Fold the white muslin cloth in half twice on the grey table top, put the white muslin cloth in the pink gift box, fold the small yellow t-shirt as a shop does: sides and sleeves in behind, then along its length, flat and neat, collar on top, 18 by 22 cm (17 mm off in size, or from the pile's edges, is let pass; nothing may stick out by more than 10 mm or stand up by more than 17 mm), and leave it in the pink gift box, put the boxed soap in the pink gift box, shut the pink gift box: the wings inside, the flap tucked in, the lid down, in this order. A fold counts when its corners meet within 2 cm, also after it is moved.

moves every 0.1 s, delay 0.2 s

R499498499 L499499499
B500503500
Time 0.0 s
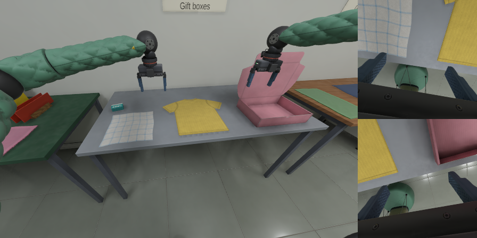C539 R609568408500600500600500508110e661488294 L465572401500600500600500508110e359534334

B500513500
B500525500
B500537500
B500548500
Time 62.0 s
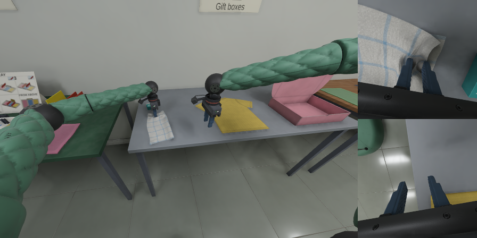C539 R537605372500600500475500597039e648507326 L454636430500600500471500596034e366572339

L497498506
L498496504
L499491503
L499486501
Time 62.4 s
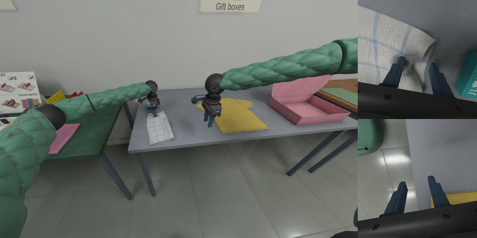C539 R537605372500600500475500597039e648507326 L453636433499600500471500596046e367572340

L499486500
L499489499
hold
hold
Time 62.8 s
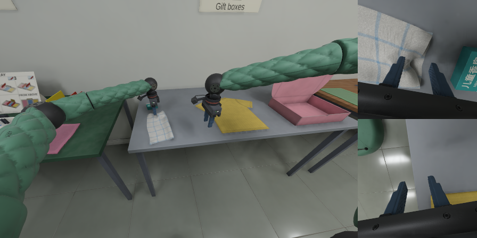C539 R537605372500600500475500597039e648507326 L453631434499600500471499596046e367570340

L499499499
hold
L500499498500500500495
L503500496499500499500
L506502494499500499491e508502505
L506505494499500500500
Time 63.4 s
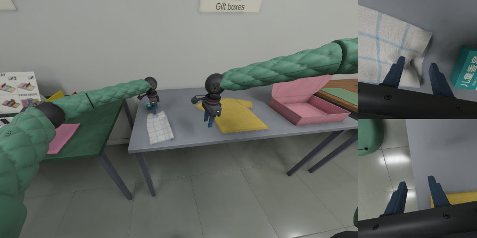C539 R537605372500600500475500597039e648507326 L453631434499600500471500596046e367570340

L505507494499500500500
L502509495
L500509496
L499505498
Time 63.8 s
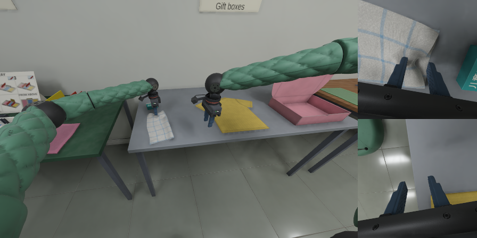C539 R537605372500600500475500597039e648507326 L456633432500600498471502596037e368570341

hold
hold
hold
L499499499
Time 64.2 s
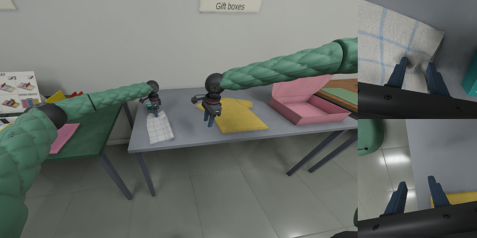C539 R537605372500600500475500597039e648507326 L456636431500600498471502596037e368571340

L499501499
L499503499
L500503499
L500503499
L499503498500500500497
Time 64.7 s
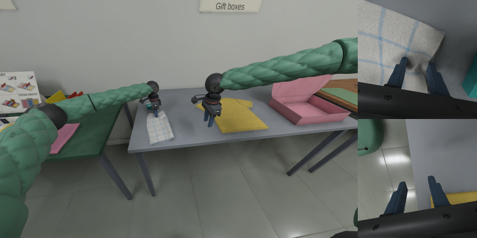C539 R537605372500600500475500597039e648507326 L456637431500600498471502596037e368572340

L499503498
hold
hold
hold
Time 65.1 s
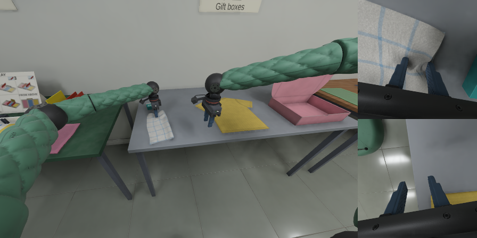C539 R537605372500600500475500597039e648507326 L456637432500600499471501596034e368572341

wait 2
L500503498500500500495
L500503496
L500503495499500499490
L500503495
L500503495499500500493
L501503494
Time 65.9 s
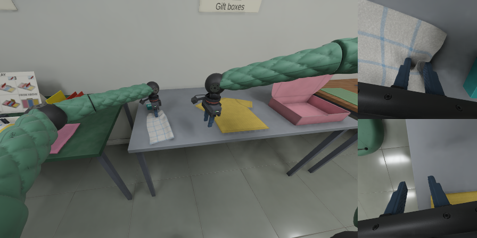C539 R537605372500600500475500597039e648507326 L456637431500600499471501596024e368573340

L501503494500500500494
L500503494
L500503494499500500496
L500503494
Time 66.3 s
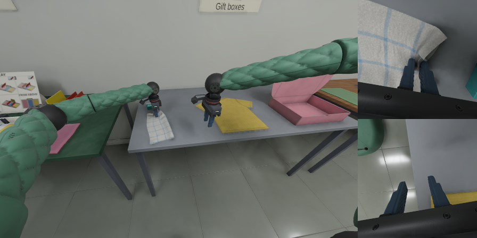C539 R537605372500600500475500597039e648507326 L456637430500600499471501596012e367573340

L501503495
hold
L500503496
hold
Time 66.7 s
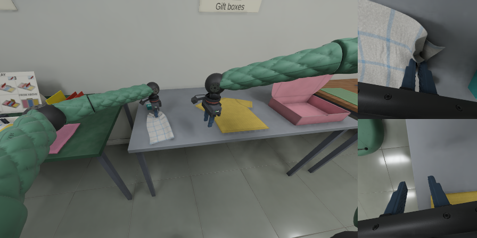C539 R537605372500600500475500597039e648507326 L457637428500600499471501596008e367573340

hold
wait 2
L500499497501500500500
L500494496502500500500
L500489494504500500500
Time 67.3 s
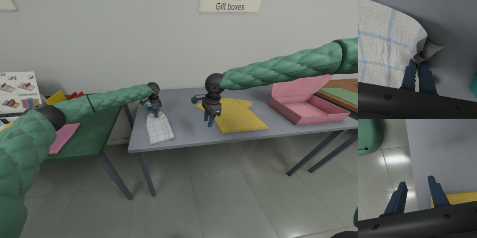C539 R537605372500600500475500597039e648507326 L457637428500600499471501596008e367573340

L501484492505500501495
L501483491505499501500
L502484491504500501500
L501487493503500501500
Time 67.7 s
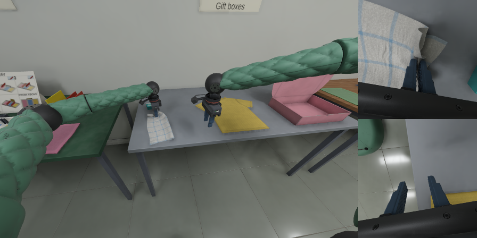C539 R537605372500600500475500597039e648507326 L458633425499600504471495596005e364570338

L501491496
hold
hold
hold
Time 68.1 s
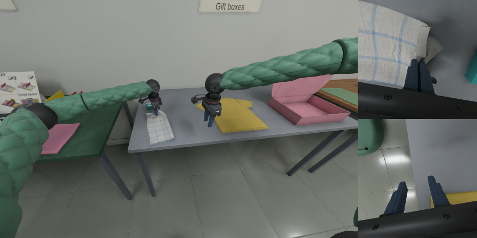C539 R537605372500600500475500597039e648507326 L458628423498600508471492595002e363569337

L499498498
L499496496501500500500e503499502
L500492494502500500500e501496501
L501488490504500501500
L501486486505500501500
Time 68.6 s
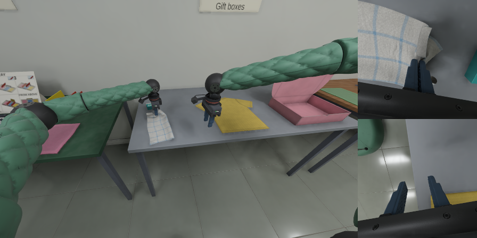C539 R537605372500600500475500597039e648507326 L458628423498600508471491595002e362568337

L502484485505500502500
L503484484505500502500
L503486483506500502500
L502488482506500502500
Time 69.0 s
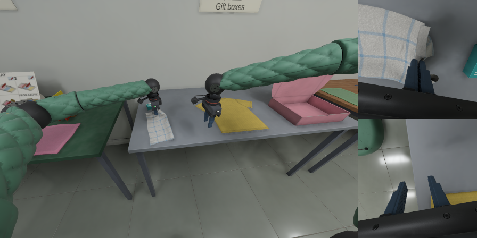C539 R537605372500600500475500597039e648507326 L459623418496599515471484594002e359565335

L503488481507500502500
L505489481507501502500e499511498
L506491481508501502500e501538496
L506493480508500502500e505557495
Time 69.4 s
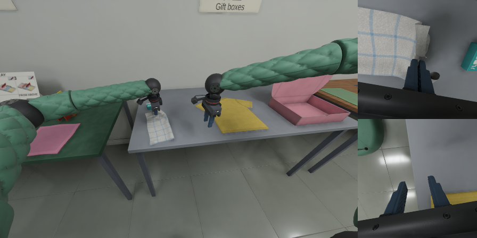C539 R537605372500600500475500597039e648507326 L461618410493597525472474592002e356565333

L505497480508499503500e508561494
L504499481509499503500e510556493
L504502481509500503500e510549492
L505506481508500502500e509544491
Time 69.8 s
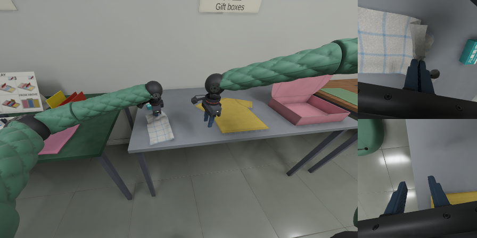C539 R537605372500600500475500597039e648507326 L463616403489593535473463589002e357587330

L505509482508500502500e509539491
L504511483508500503500e507536490
L504511484508500503500e507532490
L504512484507500502500e507529490
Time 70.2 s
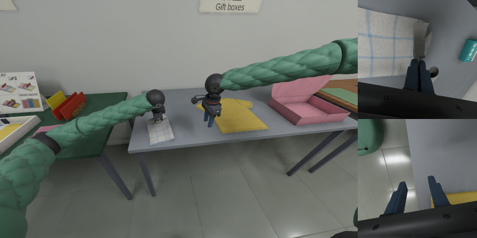C539 R537605372500600500475500597039e648508327 L465618396487588545474453585002e359600327

L504512484507500502500e506527490
L504513484507500502500e506526489
L504511486506500502500e505521491
L502507490504500501500e504514493
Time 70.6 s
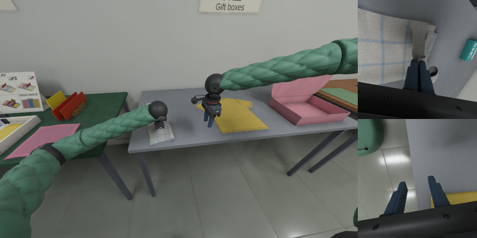C539 R537605372500600500475500597039e648508327 L467623390484583554476444579002e361611322

L501504494502500501500e502510496
L500501497
hold
hold
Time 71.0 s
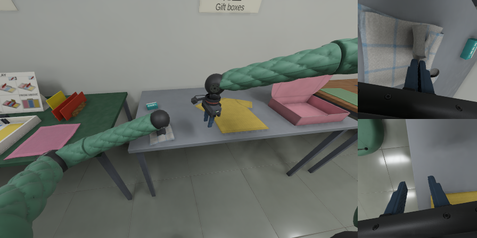C539 R537605372500600500475500597039e647508327 L469628386482579559477439576002e363618319

hold
L499499499501500500500
hold
hold
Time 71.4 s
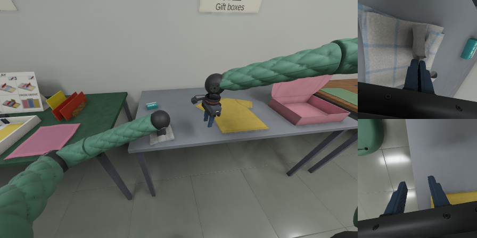C539 R537605372500600500475500597039e647508327 L469627386482579559477439576002e363618319

hold
hold
L500500497
L501502494501500500500
L501504492502500500500e504510495
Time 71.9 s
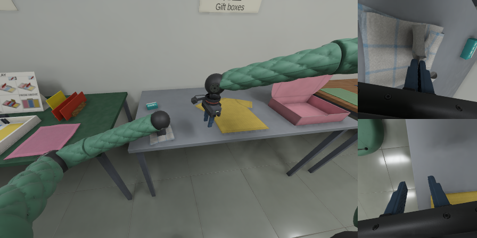C539 R537605372500600500475500597039e647508327 L469628386482578559477438575002e362618319

L501505490503500501500e503514493
L502506490503500501500e504514493
L503506490503500501500e504512494
L503505489503500501500e503512493
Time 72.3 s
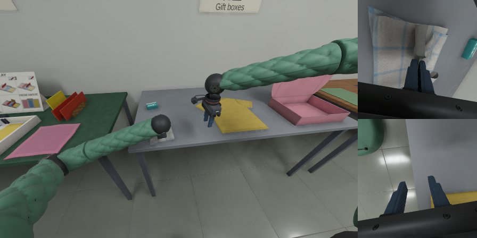C539 R537605372500600500475500597039e647508327 L469630382481576562478435573002e363623317

L502505489e503512493
L501504492e504513493
L501502495501500500500e505513494
L500501496
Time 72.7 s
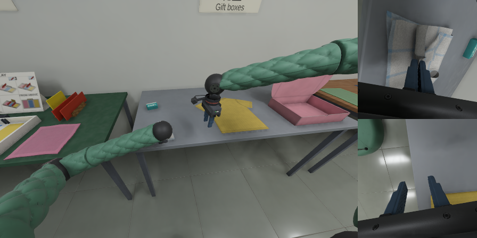C539 R537606372500600500475500597039e647508327 L471633379481575564479433571002e365628314

hold
hold
hold
L499496502500500500513e504505499
L498494505500500500528e506508498
